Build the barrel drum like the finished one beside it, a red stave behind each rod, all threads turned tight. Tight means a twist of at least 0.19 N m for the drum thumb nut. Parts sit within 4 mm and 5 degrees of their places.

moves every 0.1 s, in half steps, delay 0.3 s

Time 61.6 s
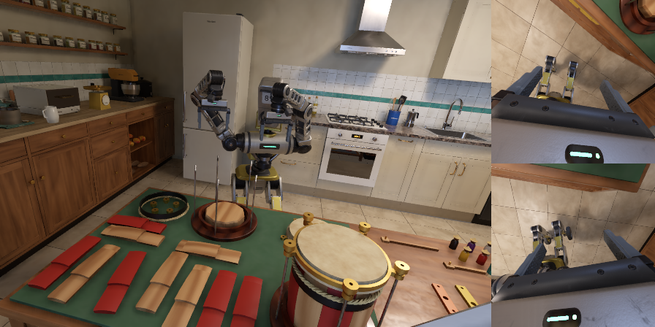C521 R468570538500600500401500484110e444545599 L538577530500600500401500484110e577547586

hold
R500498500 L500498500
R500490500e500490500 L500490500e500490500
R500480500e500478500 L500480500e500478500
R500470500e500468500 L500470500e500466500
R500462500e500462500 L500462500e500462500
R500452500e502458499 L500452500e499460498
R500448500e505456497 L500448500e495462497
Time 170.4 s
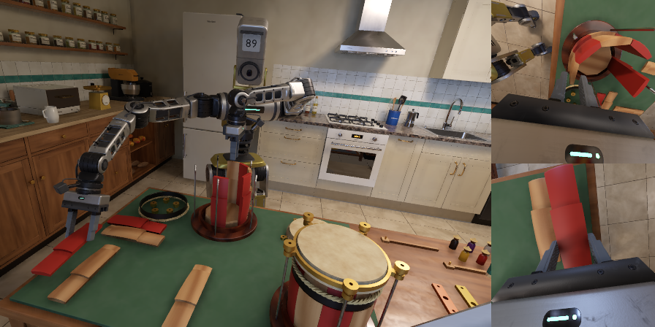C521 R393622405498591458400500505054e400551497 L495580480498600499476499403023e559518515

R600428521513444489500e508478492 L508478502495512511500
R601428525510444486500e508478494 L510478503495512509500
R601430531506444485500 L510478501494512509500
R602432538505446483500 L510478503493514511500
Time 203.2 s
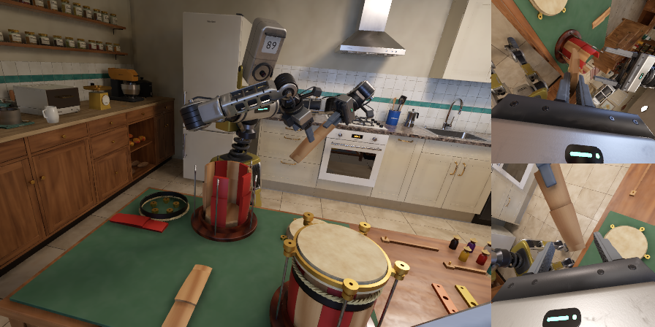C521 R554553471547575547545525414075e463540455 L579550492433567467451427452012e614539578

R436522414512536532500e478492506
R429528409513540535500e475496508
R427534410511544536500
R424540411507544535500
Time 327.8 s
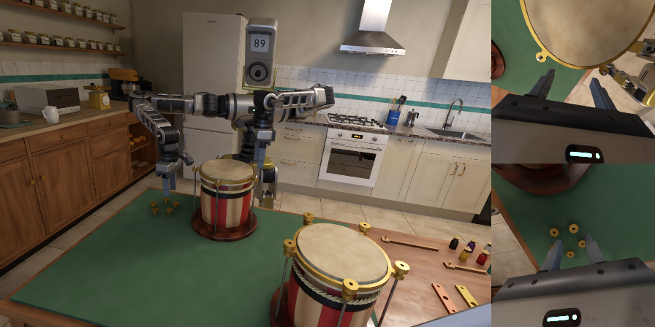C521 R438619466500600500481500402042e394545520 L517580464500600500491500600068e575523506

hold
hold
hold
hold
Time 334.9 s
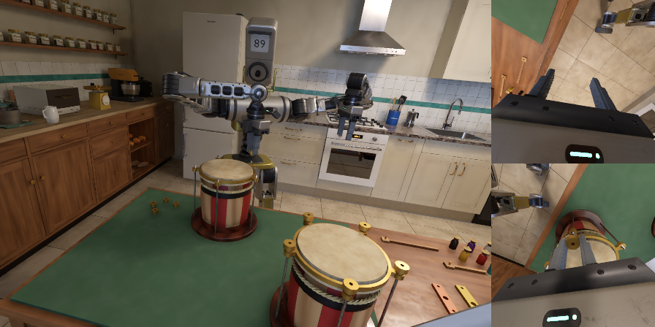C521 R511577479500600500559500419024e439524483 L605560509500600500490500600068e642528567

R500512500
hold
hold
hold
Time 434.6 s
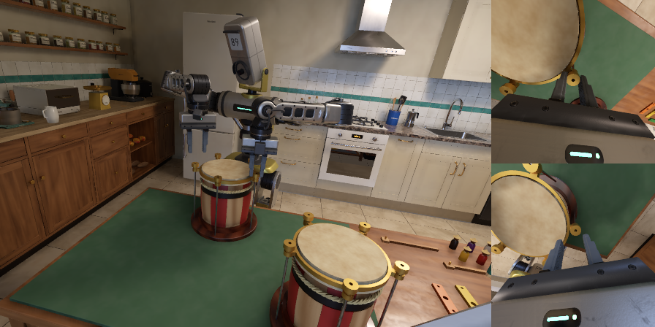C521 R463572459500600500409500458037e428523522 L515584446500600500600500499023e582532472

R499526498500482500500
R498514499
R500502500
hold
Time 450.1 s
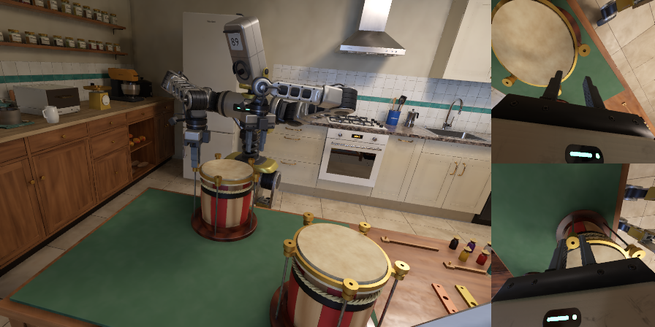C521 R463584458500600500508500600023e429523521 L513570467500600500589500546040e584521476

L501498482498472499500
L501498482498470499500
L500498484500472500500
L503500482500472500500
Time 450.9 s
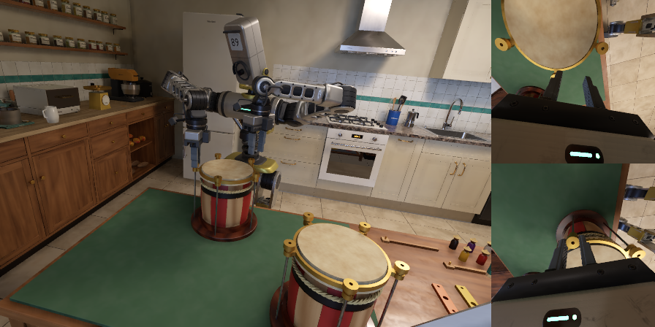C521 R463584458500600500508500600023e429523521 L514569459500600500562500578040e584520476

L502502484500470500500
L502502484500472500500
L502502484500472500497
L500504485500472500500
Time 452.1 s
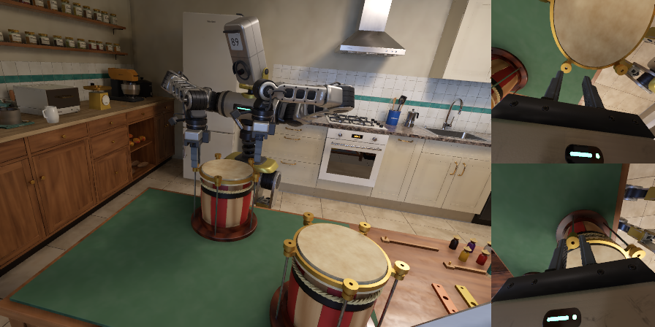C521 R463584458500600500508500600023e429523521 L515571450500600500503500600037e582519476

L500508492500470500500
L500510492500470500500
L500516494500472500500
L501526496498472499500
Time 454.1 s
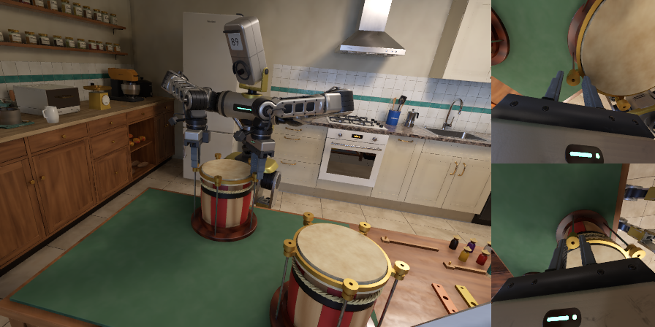C521 R463584458500600500508500600023e429523521 L515584446500600500460500592024e581523474

hold
L500500500500536500500
L501500498500568500500
L500500500500554500500
L500500500500520500500
hold
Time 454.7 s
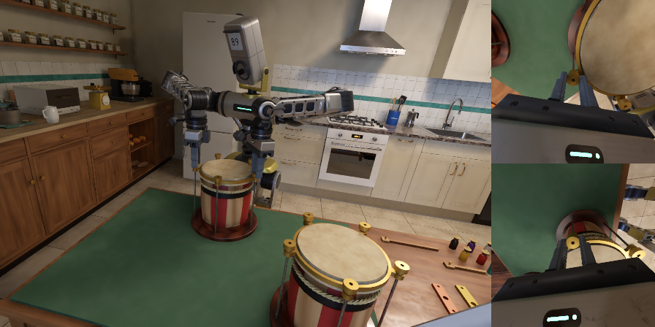C521 R463584458500600500508500600023e429523521 L515584446500600500476500597024e582524474

hold
L500500500500526500500e498496501
L500500500500548500500
L500500500500538500500
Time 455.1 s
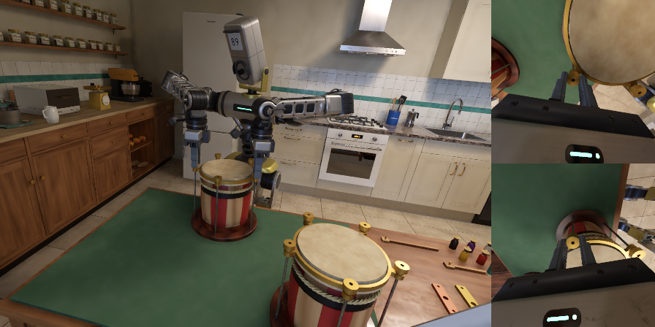C521 R463584458500600500508500600023e429523521 L515584446500600500492500600023e582525474

L500500500
L500500500500504500500
hold
R500500500500500500513 L500500500500502500512
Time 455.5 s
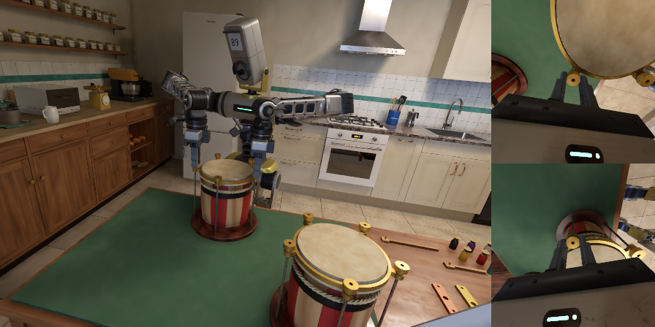C521 R463584458500600500508500600023e429523521 L515584446500600500514500599024e582525474

hold
hold
hold
R500500500500498500500 L500498500500496500500
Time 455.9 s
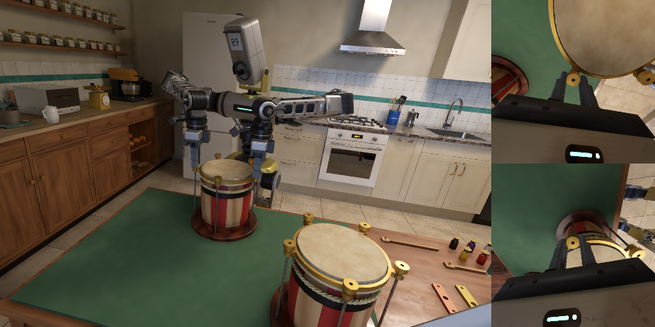C521 R463584458500600500508500600037e429523521 L515584446500600500515500599036e582525474

R500494500500488500500 L500490500500478500500
R500488500500476500500 L500478500500458500504
R500482500500466500503 L498472499500448500500
R500480500500460500500 L498474499500448500500e497480505
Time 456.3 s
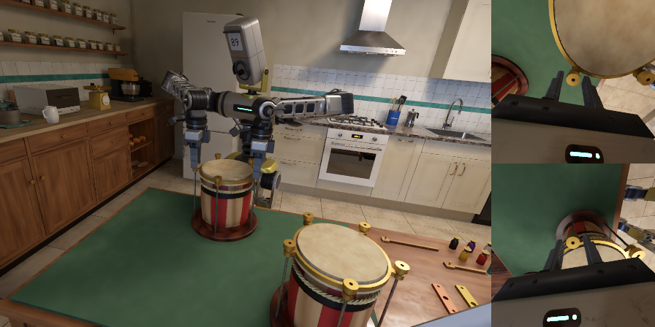C521 R463583458500600500505500600036e429523521 L515583446500600500508500600036e582524474

R500478500500452500500 L498480499500456500500
R501478502500444500500 L496484499500466500500
R503480505500440500500e501492504 L494488498500472500500
R504482507500438500500e499492504 L493488496500474500500
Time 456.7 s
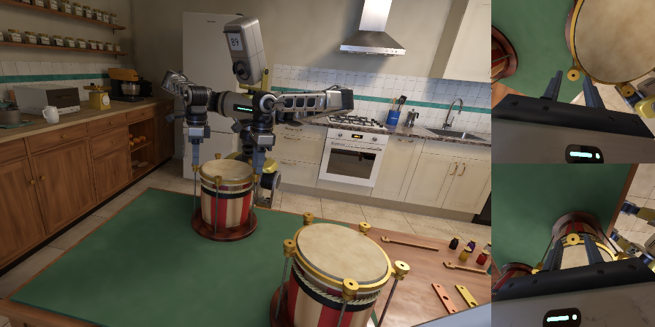C521 R463579458500600500476500597039e429522522 L515578446500600500473500596040e581521475

R506482510500436500500e497494503 L492488498500474500500
R506484510500436500500e495496505 L492488498500472500500
R507486512500436500500e495496505 L493490496500472500500
R508486515500436500500 L491490495500474500500
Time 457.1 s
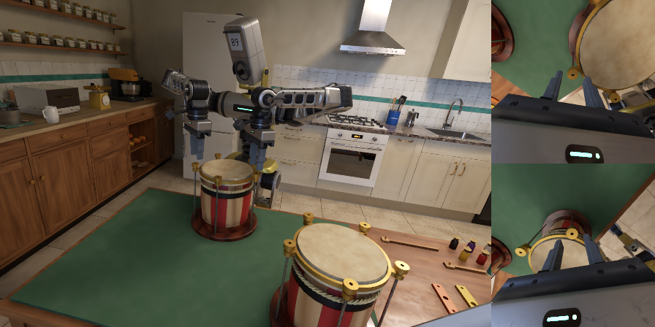C521 R464575459500600500435500576039e429521522 L513575446500600500454500589040e579519475

R510486515500436500500 L487490494500474500500
R512488518500436500500 L487490494500472500500
R511490520500436500500 L487492494500472500500
R511492520500438500500e492496506 L485492494500472500500
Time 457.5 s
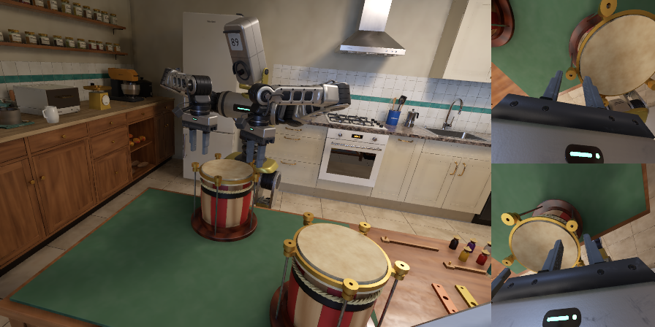C521 R466572462500600500408500538039e427521523 L511573445500600500437500577040e577518475

R513492520500438500500e494494507 L485492494500472500500e481488501
R513492520500436500500 L485492494500472500500e481486503
R513494522500436500500 L483492493500472500500
R513496522500436500500 L481494493500472500500
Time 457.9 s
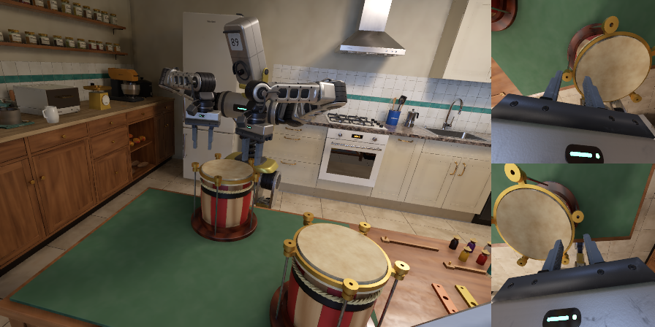C521 R468570466500600500400500493039e425520524 L508571443500600500422500562040e573516475

R513496522500436500500 L483496493500472500500
R515496523500438500500 L483496493500472500500
R515498523500438500500e495498503 L483496493500472500500
R515500523500436500500 L483496493500474500500
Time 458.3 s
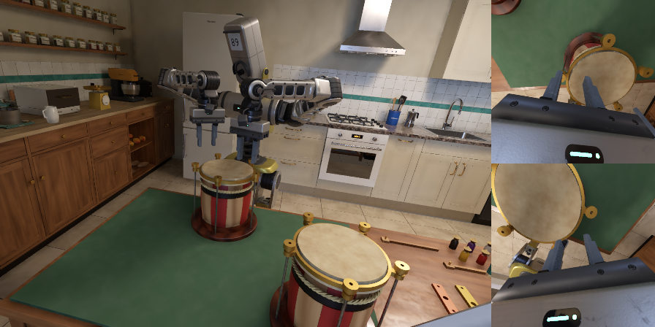C521 R471569471500600500415500448039e423521525 L505570442500600500410500545040e569515475

R513500522500436500500 L483498493500474500500
R513502522502436501500 L482498491500474500500
R513504522500438500500 L481500493500474500500
R513504520500438500500 L483500493499472502500
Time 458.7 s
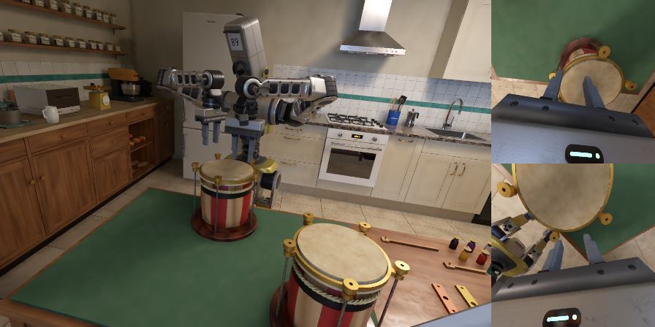C521 R474568476501600500448500415039e422522526 L501569440500600500403500526040e564514475

R511506520500436500500e498504499 L483498493499472502500
R512508518500436500500 L484498491500472500500
R510508517500436500500 L481502493500472500500e474494503
R510508515500436500500 L481502493498472499500
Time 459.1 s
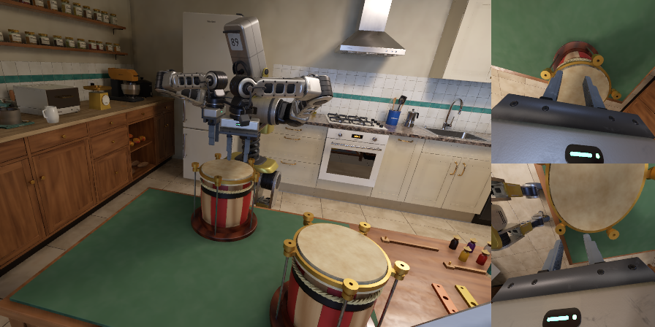C521 R476569481500600500492500400039e421524526 L497569439500600500400500505040e560514475

R508510515500438500500 L481500493498472499500
R509512513500438500500 L484502491500472500500
R506514510500440500500 L485504494500472500500
R504514507500444500500e499508498 L485506494500472500500
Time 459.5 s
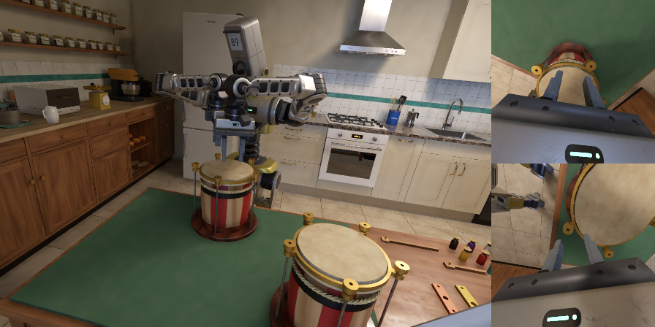C521 R478571484500600500538500407039e420527525 L493569437500600500401500484040e555514475

R505512505500452500500 L485506494500472500500
R503512505500460500500 L485506494500474500500
R501518502500472500500 L487506494500474500500
R499520502500484500500 L489506495500472500500
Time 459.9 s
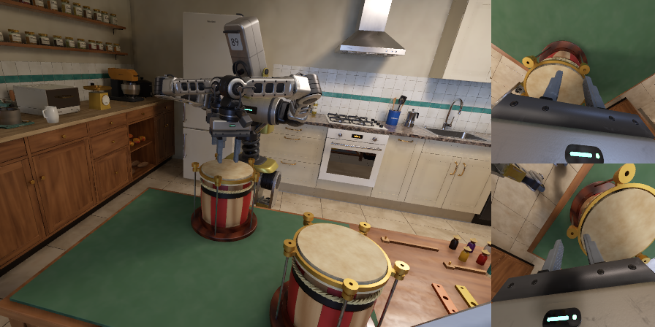C521 R480574486500600500572500430039e419529525 L490570436500600500407500464040e551514475

R500514500500492500500 L488508497500472500500
R500506500 L489508495500474500500
L491508495500474500500
L491510495500472500500e488498507
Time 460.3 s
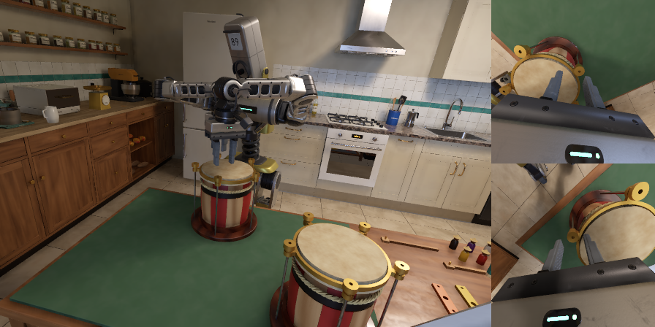C521 R480577486500600500581500442039e419532524 L487571435500600500416500446040e547516475

L493510496499472502500e489498503
L492510498499472502500
L494522498500472500500
L496530499500476500500
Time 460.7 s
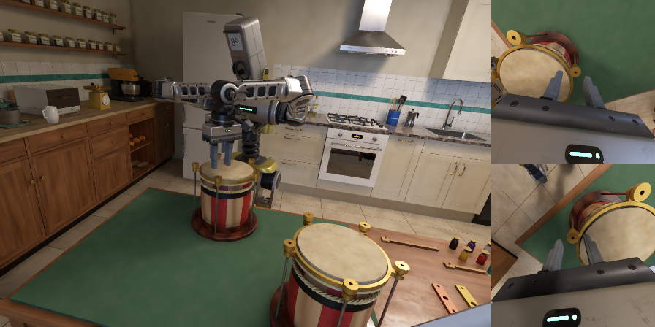C521 R480578486500600500581500442039e419532524 L486573433500600500428500430040e544516475

L498520499500484500500
L500506500
hold
hold
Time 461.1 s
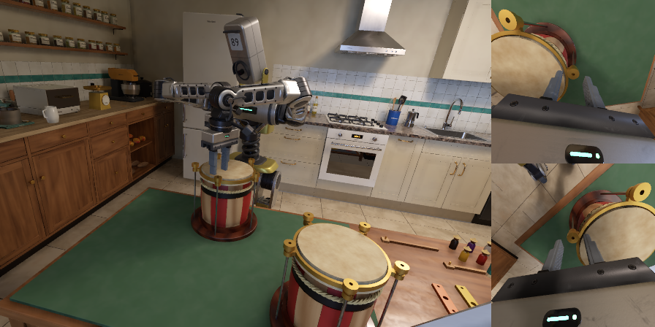C521 R480578486500600500581500442039e419532524 L485578433500600500441500419040e544518475

hold
hold
L500500500
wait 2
R498512499500500500497 L500512500500502500497
R498524499 L500524500500504500500
R498530499 L500528500
R500526500500498500500 L498524499500502500500
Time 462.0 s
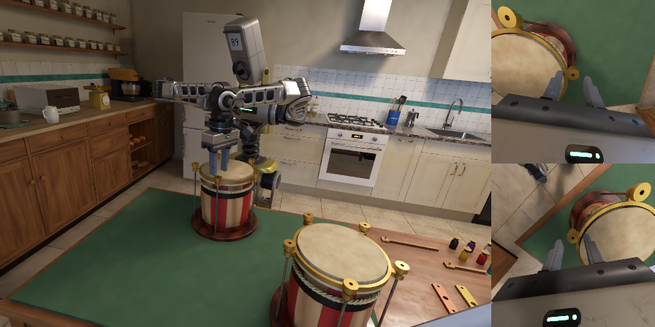C521 R480578486500600500581500442039e419532524 L485578433500600500442500419040e544518475

R500516500 L500516500500502500500
hold
L500500500
R502500501500500500464 L500500500500500500463
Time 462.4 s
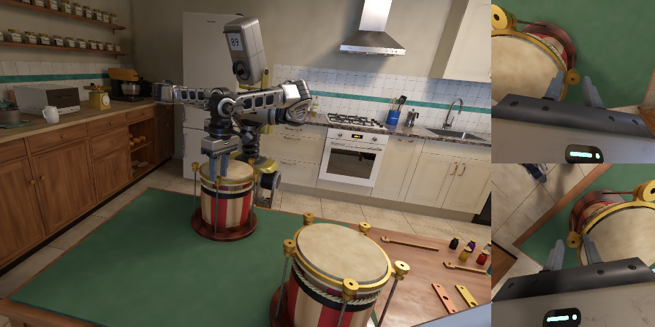C521 R479583486500600500582500442036e418535524 L485584433500600500440500420037e544520474

hold
R500500500
hold
hold
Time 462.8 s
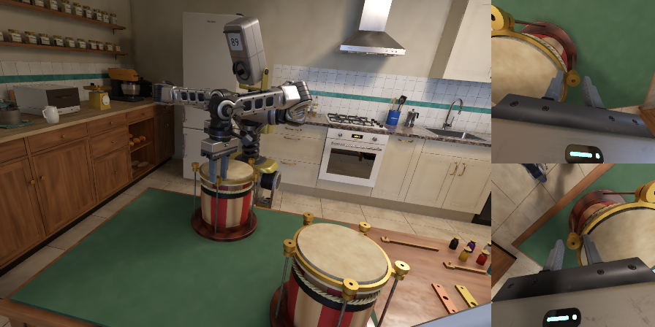C521 R479584486500600500582500442023e418535524 L485584433500600500439500420023e544520474

hold
R500500500500538500500e499490502 L499500502500536500500
R500500500500568500500 L500500500500568500500
R500500500500552500500 L500500500500556500500
R500500500500520500500
hold
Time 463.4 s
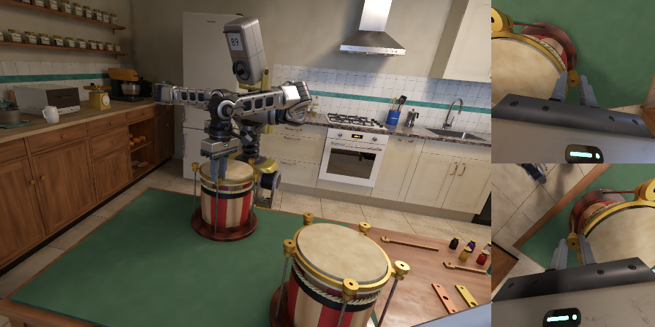C521 R479584486500600500576500435023e418534524 L484584433500600500433500426024e544521473

R500498500500502500500
R500498500500506500500
R500498500500528500500
R500498500500546500500
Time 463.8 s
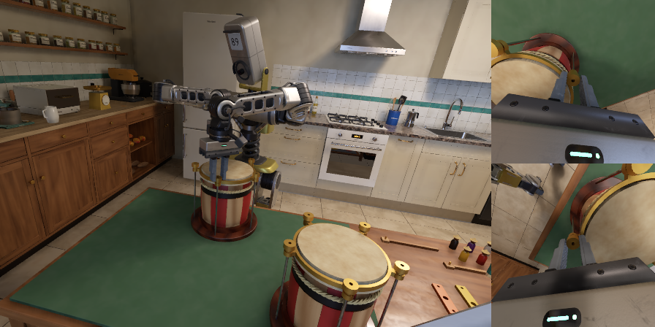C521 R479584486500600500559500419023e418534524 L484584433500600500417500444024e544522473

R500498500500536500500
hold
hold
hold
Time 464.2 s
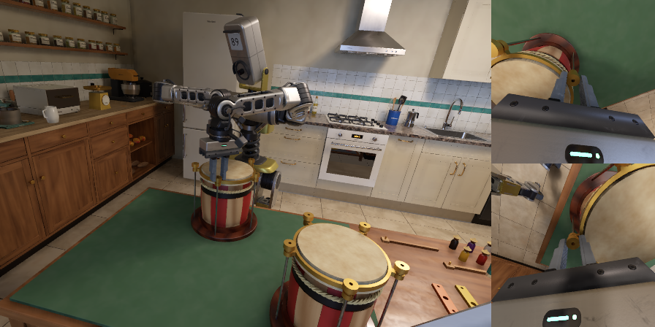C521 R479584486500600500541500409024e418533524 L484584433500600500417500444024e544522473

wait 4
R500498500500502500512 L500500500500500500512
hold
hold
hold
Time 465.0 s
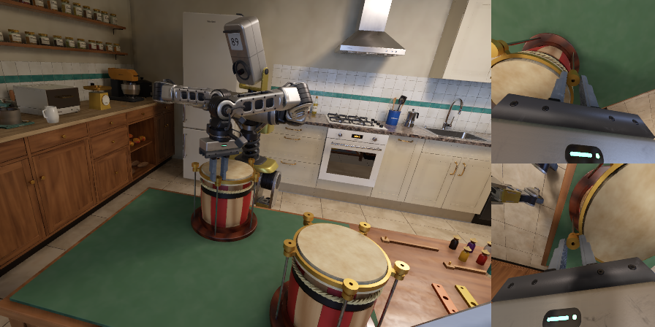C521 R479584486500600500539500408025e418533524 L484584433500600500417500444024e544522473

R500494500500488500500 L500494500500490500500
R500486500500470500500 L500484500500470500500e496486507
R500476500500456500504e501488502 L501474502500456500504e495476511
R499472502500448500500e501486502 L501470502500448500500e497478510
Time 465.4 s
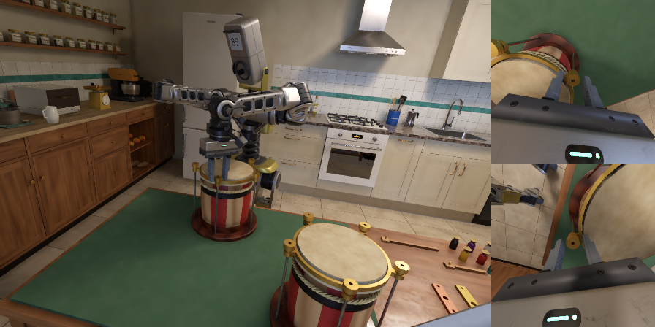C521 R479583486500600500539500408036e418533524 L484584433500600500417500444036e544521473

R495468505500456500500 L507470506500458500500
R485466510500478500500 L511470511500478500500
R476466519 L521468520
R469470525 L533466532
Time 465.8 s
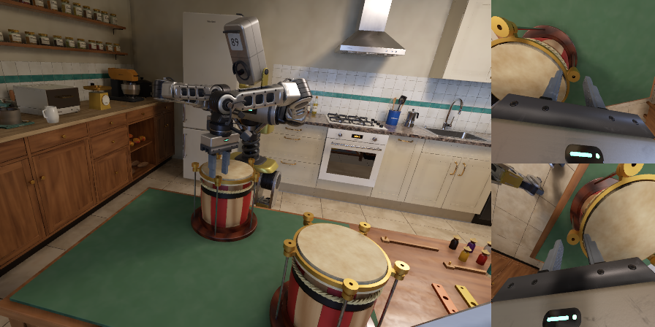C521 R479578486500600500566500425040e418531525 L485579434500600500440500420040e544517475

R458472532500500500507 L550466546500502500507
R441474544 L566470563e586456519
R424478558500500500505 L577476575500500500506
R416484566e431500579 L582486580
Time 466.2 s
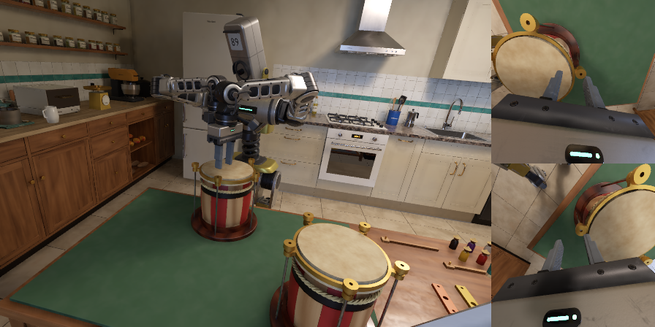C521 R474571490500600500570500429041e412529530 L490572439500600500444500417047e555510477

R411490567502500501506e433504588 L584494581501500498505
R411496569e440512594 L584498579e602508521
R411496567 L584496579
R414496564 L581494576
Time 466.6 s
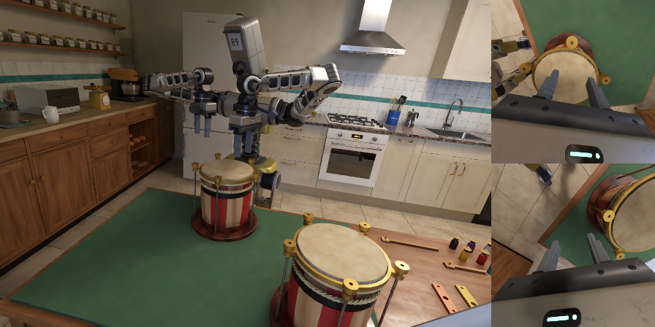C521 R457567502501600499570499429058e398529546 L506567455499600499444499417058e576504483

R424494558 L573494567
R440492546 L558494555
R461492529499500502503 L538494535502500499503
R482498512
